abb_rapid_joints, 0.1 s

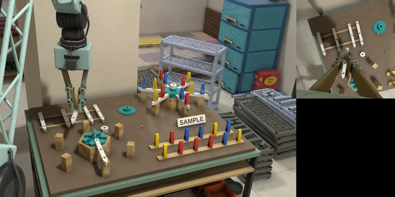R joints 28 28 117 1 33 -6, 613 -314 903, 3 -1 -100, -40 -92 0, 13. Torso joints 22. Base. Camera -568 -77 1538, 82 -36 -45, -39 -92 5
MoveAbsJ [28.5,28.2,116.8,0.6,33.4,-5.6], vmax, fine, tool0;
g_MoveTo 13.2;
Set_torso [22.0];
Set_base [0.0,0.0,0.0];

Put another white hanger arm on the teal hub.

MoveAbsJ [30.1,24.8,122.6,0.1,32.6,4.7], vmax, fine, tool0;
g_MoveTo 0.0;
Set_base [-0.1,-0.1,0.0];
